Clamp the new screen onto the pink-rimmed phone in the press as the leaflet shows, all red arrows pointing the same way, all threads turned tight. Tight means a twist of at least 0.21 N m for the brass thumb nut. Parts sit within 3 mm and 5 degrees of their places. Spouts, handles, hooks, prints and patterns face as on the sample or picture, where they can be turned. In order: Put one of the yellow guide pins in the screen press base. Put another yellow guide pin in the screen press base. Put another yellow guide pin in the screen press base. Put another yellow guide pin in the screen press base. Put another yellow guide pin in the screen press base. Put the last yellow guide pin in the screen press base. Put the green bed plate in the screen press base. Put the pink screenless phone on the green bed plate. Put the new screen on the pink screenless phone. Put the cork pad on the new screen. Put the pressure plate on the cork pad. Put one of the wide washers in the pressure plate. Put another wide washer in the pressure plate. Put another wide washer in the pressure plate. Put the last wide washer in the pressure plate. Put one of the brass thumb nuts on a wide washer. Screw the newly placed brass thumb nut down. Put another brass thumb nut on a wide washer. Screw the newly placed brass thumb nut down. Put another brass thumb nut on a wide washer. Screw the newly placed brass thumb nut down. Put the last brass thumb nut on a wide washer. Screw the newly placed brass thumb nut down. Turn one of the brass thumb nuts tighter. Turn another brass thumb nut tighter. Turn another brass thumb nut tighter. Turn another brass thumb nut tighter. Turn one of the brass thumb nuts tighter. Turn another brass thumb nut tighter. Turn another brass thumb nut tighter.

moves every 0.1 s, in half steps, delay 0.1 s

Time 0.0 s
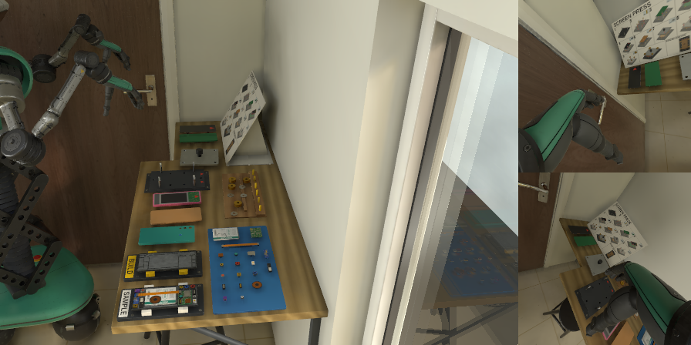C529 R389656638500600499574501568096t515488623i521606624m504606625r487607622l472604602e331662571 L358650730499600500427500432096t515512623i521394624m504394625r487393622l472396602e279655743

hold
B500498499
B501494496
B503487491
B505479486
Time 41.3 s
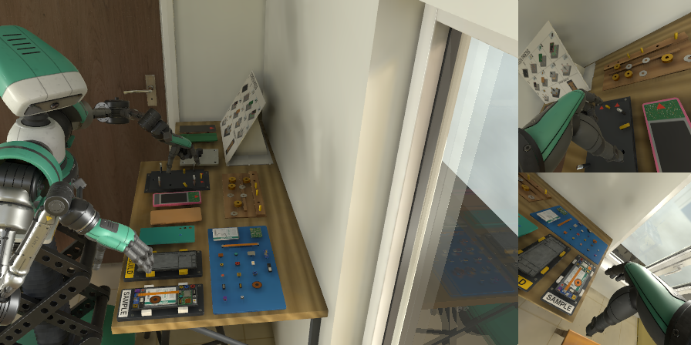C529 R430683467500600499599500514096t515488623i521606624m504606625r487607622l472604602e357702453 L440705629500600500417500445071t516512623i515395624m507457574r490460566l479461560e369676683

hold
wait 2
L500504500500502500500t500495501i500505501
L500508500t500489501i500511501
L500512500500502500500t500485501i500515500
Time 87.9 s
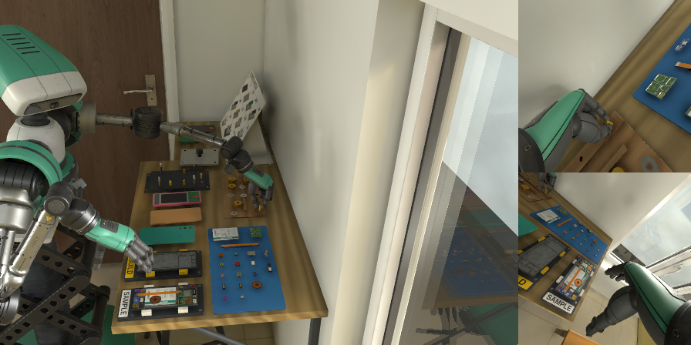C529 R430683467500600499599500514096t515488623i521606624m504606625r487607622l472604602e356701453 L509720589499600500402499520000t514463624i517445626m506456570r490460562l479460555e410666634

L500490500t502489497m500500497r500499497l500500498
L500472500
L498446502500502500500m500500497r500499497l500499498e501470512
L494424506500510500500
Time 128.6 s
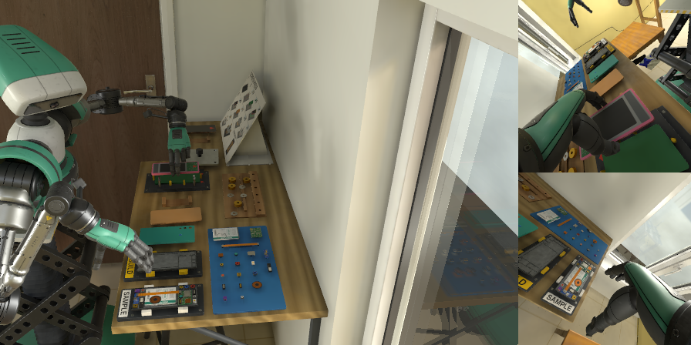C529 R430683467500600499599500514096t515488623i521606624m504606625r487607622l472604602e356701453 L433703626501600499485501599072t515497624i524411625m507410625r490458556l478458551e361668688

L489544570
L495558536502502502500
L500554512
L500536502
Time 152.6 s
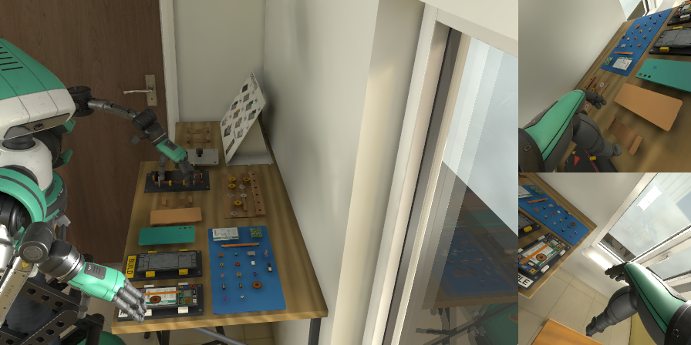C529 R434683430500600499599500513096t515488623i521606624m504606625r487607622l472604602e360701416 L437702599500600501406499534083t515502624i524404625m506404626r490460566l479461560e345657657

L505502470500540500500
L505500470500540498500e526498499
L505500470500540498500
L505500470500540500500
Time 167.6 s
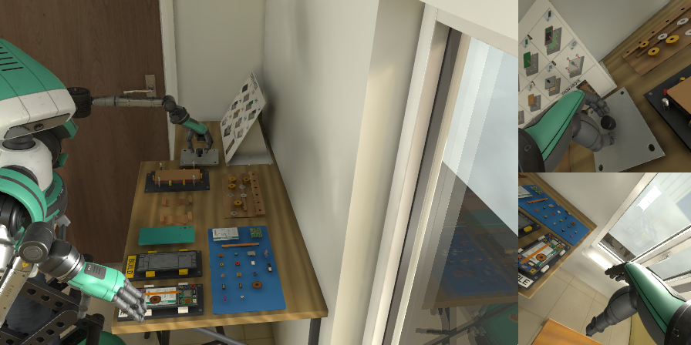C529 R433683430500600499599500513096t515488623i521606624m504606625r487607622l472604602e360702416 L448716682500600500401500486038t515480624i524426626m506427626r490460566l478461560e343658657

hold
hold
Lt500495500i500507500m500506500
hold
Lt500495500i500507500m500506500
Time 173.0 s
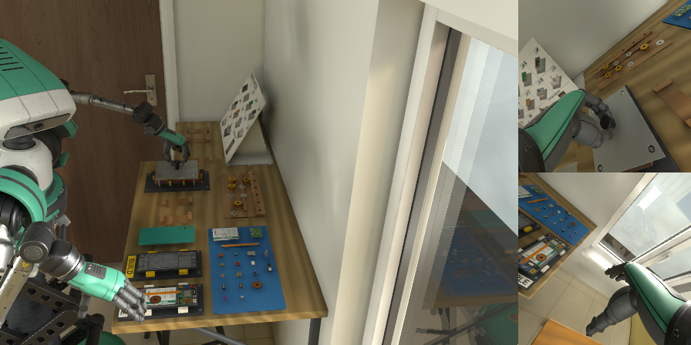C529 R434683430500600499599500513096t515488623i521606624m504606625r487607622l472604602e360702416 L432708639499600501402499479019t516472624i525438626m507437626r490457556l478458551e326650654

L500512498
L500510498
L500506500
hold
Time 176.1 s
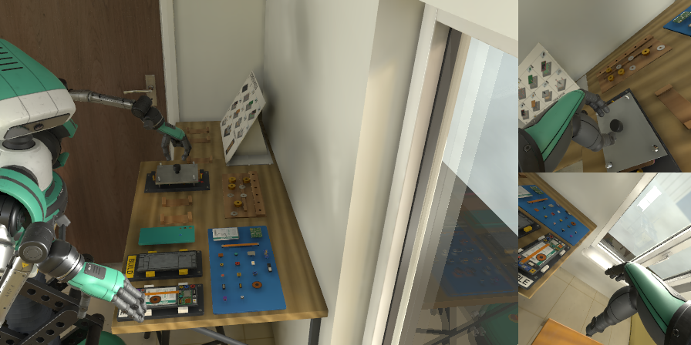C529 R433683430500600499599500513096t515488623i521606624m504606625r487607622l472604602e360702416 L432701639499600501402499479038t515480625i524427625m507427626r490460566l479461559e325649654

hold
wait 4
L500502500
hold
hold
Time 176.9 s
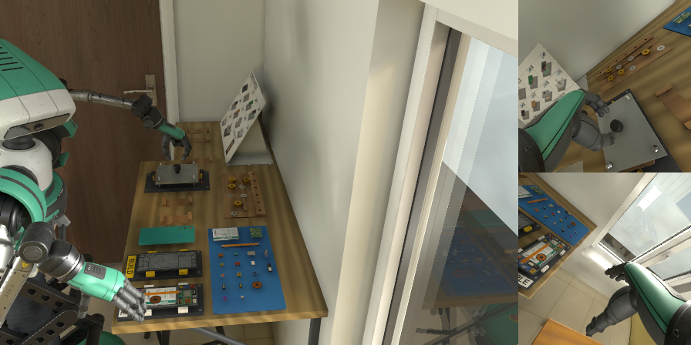C529 R433683430500600499599500513096t515488623i521606624m504606625r487607622l472604602e360702416 L432701639499600501402499479038t515480625i524427625m507427626r490460566l479461559e325649654

hold
Lt500501500i500498501m500501499
Lt499508501i498490502m499509495
Lt499519501i496479501m498525477
Lt500527499i494476499m499526462
Lt500525497i494479497m502518458
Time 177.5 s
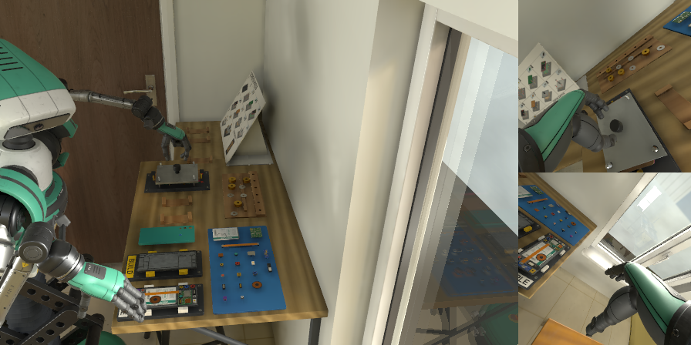C529 R433683430500600499599500513096t515488623i521606624m504606625r487607622l472604602e360702416 L432701639499600501402499479045t515487626i522417627m504438618r490460566l479461559e325649654

Li495487497m502504474
Lm500501488
Lm500501495
hold
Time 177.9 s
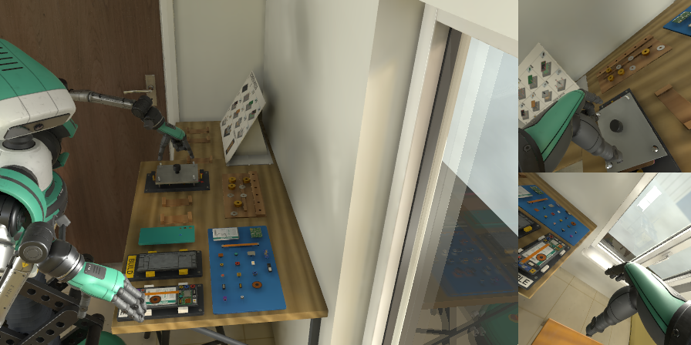C529 R433683430500600499599500513096t515488623i521606624m504606625r487607622l472604602e360702416 L432701639499600501402499479071t515512623i515395624m506455577r490460566l479461559e325649654

hold
hold
hold
L512490495500496500500t501491502i500508502
L526484489500492500500t501486502i500514502
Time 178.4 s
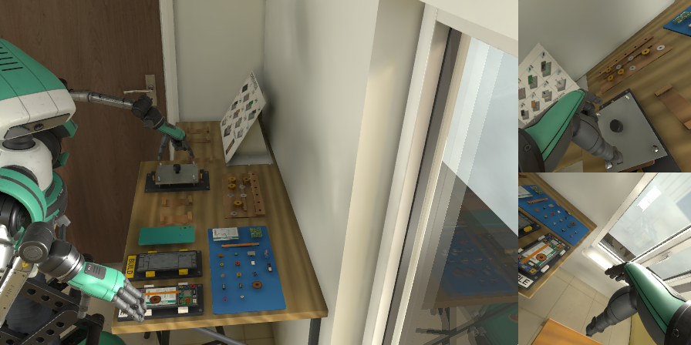C529 R433683430500600499599500513096t515488623i521606624m504606625r487607622l472604602e360702416 L432701639499600501402499479072t515512623i515394624m506457574r490460566l479461559e325649654

L545486482500490500500t501484500i500516498
L559494476500486500500t500487494i500512494
L567498473500484498500t500489488i500510487
L567500473500484498500t500489484i501511485
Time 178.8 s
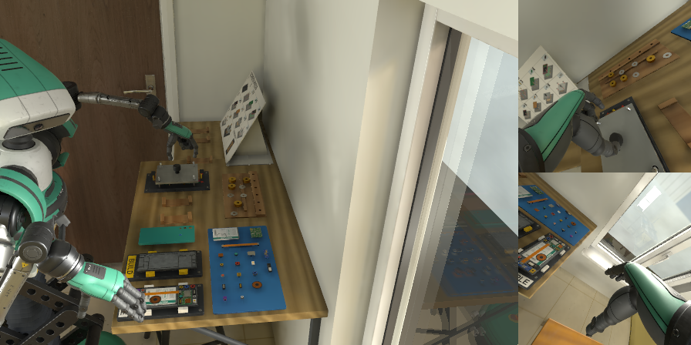C529 R433683430500600499599500513096t515488623i521606624m504606625r487607622l472604602e360702416 L441699635499600501404499472045t516495623i515413623m506457574r490460566l479461559e336654656

L567498473500484500500t500491488i501510489
L567498473500484500500t501488493i501510495
L567500473500484500500t501490497i501509498e585520486
L567500473500484498500t501495499i501506500
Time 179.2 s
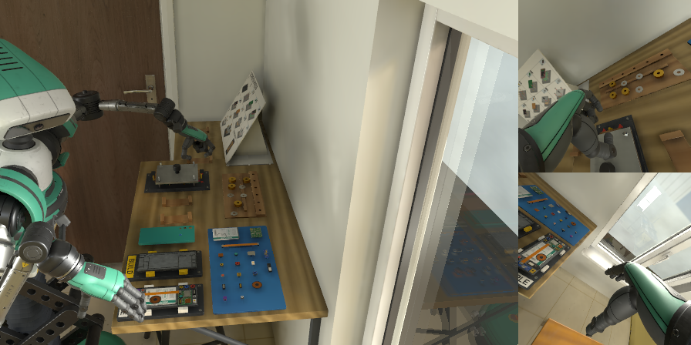C529 R433683430500600499599500513096t515488623i521606624m504606625r487607622l472604602e360702416 L455699629499600500408499461026t516482608i516426608m506457574r490460566l479461559e355661656

L567498473500484498500
L565500473500484500500i500501500
L565500475500484500500
L567502473500484498500t500499500
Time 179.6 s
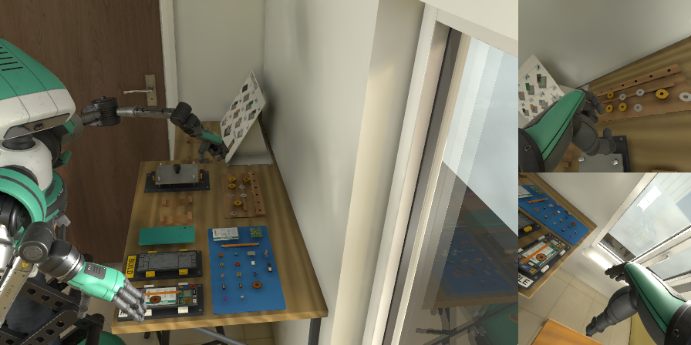C529 R433683430500600499599500513096t515488623i521606624m504606625r487607622l472604602e360701416 L469699624499600500413499450018t517477607i517432608m506457574r490460566l479461559e372664651

L567504473500484498500t500500499i500502499
L567508473500484498500t500497499i501504499m500500498r500500498l500499499
L563516475500482500500t500499500i500501500m500499500r500500499l500500501
L561524477500484498500t500497500i500502500m500500499l501500500
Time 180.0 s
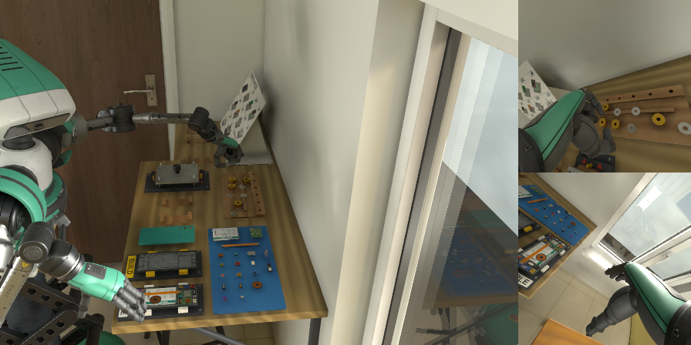C529 R433683430500600499599500513096t515488623i521606624m504606625r487607622l472604602e360701416 L483700618499600500420499441016t517476606i517433607m506457574r490460566l479461559e387666642

L551538480500486498500t500499501i499498501m500500501r500500501l500500501e544506458
L537552486500488498500
L518562493i500498500
L504566498
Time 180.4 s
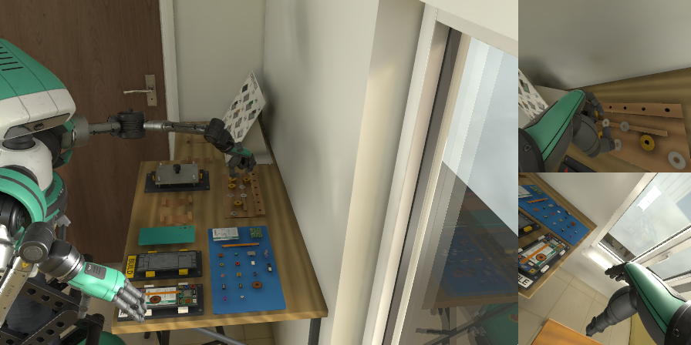C529 R434683430500600499599500513096t515488623i521606624m504606625r487607622l472604602e360701416 L494707613500600500426500432014t517474607i517433608m506457574r490460566l478461560e397668632

L500552502
L500536500
L500518500
hold
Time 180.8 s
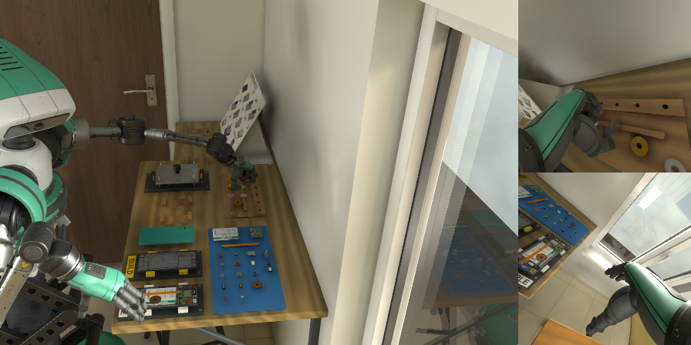C529 R433683430500600499599500513096t515488623i521606624m504606625r487607622l472604602e360701416 L494718613500600500427500432014t517474607i517432608m506457574r490460566l478461560e397673631

L498498500500498500500
L498498500
L500498500
hold
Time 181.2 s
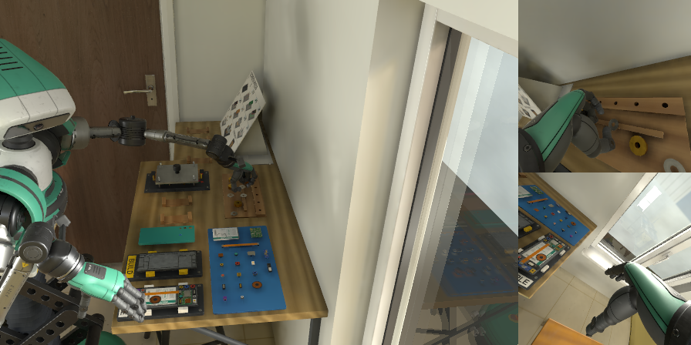C529 R433683430500600499599500513096t515488623i521606624m504606625r487607622l472604602e360701416 L494719613500600500428500431014t517474607i517432608m506457574r490460566l478461560e396673631

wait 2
L500508498
L500520494
L500528494
L500528496
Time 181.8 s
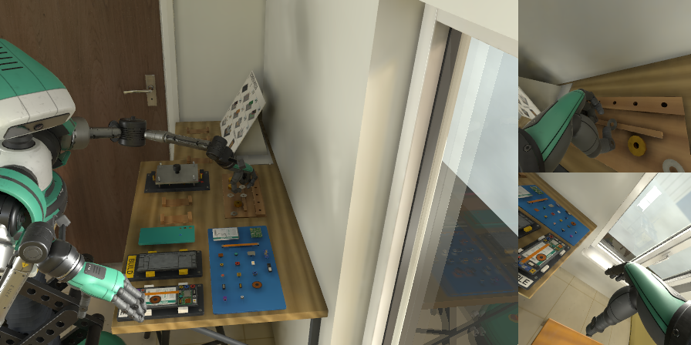C529 R433683430500600499599500513096t515488623i521606624m504606625r487607622l472604602e360701416 L494721613500600500428500431014t517474607i517432608m506457574r490460566l478461560e397674631

L498522498
L498514500
L500508500
hold
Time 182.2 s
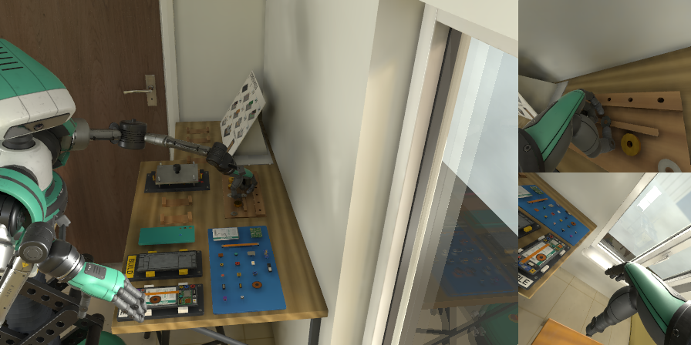C529 R434683430500600499599500513096t515488623i521606624m504606625r487607622l472604602e360701416 L494725612500600500427500431014t517474607i517432608m506457574r490460566l478461560e397676630

hold
Lt500497499i500503500
Lt500495499i500505500
hold
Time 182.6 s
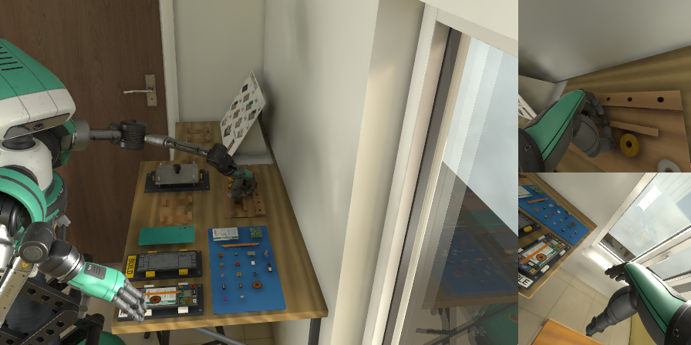C529 R434683430500600499599500513096t515488623i521606624m504606625r487607622l472604602e360701416 L494726612500600500427500431013t517473606i517433608m506457574r490460566l478461560e397676630

Li501505500
Lt500502500i500501500
Lt501500499i501502499m500500499r500500499l501500499
Li500502498m500500497r500500497l501500497
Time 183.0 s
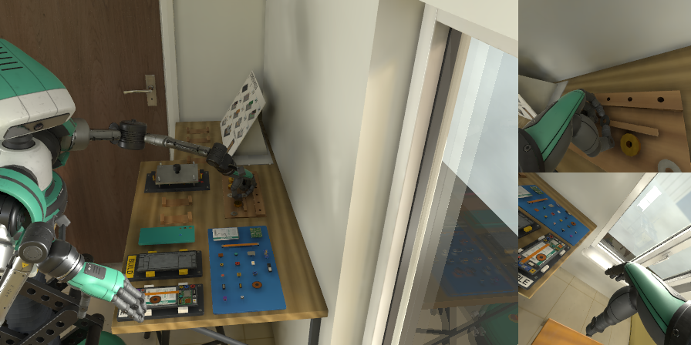C529 R433683430500600499599500513096t515488623i521606624m504606625r487607622l472604602e360701416 L494726612500600500428500431010t517471606i518437608m506457574r490460566l478461560e397676630

Li500501499
Lt500498500i500502500m500500497r500500497
Lm500500497r500499498l500499498
Lr500499498
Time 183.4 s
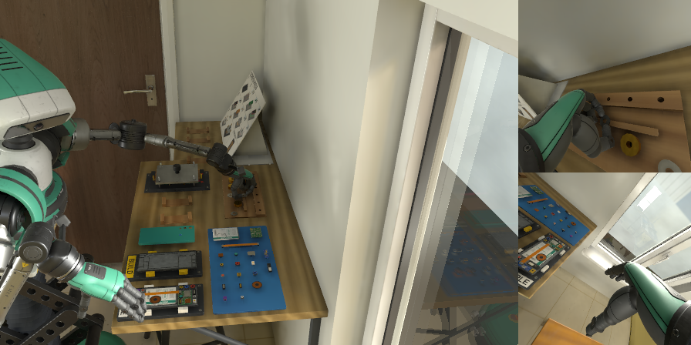C529 R433683430500600499599500513096t515488623i521606624m504606625r487607622l472604602e360701416 L494726612500600500428500431009t518470606i518437607m506457570r490460563l479461557e397676630

hold
Ll500500499
L500498500
L500484500
L500464500r500500499e502480506
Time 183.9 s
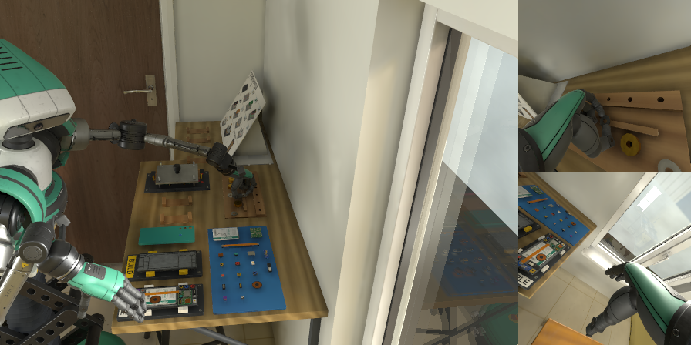C529 R433683430500600499599500513096t515488623i521606624m504606625r487607622l472604602e360701416 L494726612500600500428500431008t518470606i518437608m506457569r490459561l478460555e397676630

L500438500t500498499i501504499
L496418502
L482410505
L463412512500496500500
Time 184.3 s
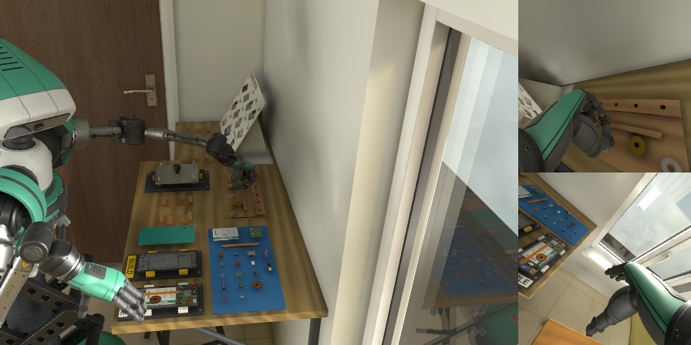C529 R434683430500600499599500513096t515488623i521606624m504606625r487607622l472604602e360701416 L494714612500600500428500431008t518470607i518438608m506457569r490459560l478460555e397671631

L437430521
L417452529500496502500e442482556
L403476534500496502500m500500499e427486559
L400490536500494502500t499497498i500504498r500499499e420490557
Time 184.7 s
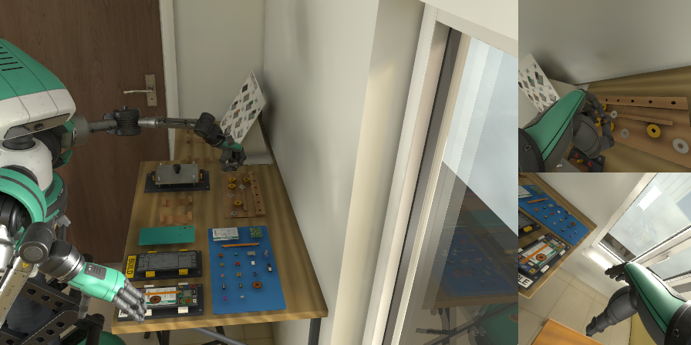C529 R434683430500600499599500513096t515488623i521606624m504606625r487607622l472604602e360702416 L483700616500600500429500429008t518470607i518438608m506457569r490459560l478460555e389667640

L399500534500494502500m500499498l500499499
L399508534500496502500t500496498i501505498m500499498r500499498l500499498
L403520532500496502500i501505498m500499498
L411534530500496502500m500500498
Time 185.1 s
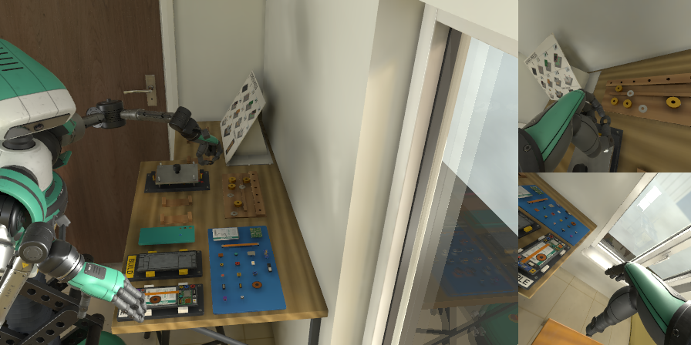C529 R434683430500600499599500513096t515488623i521606624m504606625r487607622l472604602e360702416 L462699624501600500432501427008t517470607i518438608m506456567r490458559l478459554e372665651

L441550520r500499499
L472560509500498502500t500497498
L492552502i501504498
L500536500t500498498m500500502r500501501l501500501
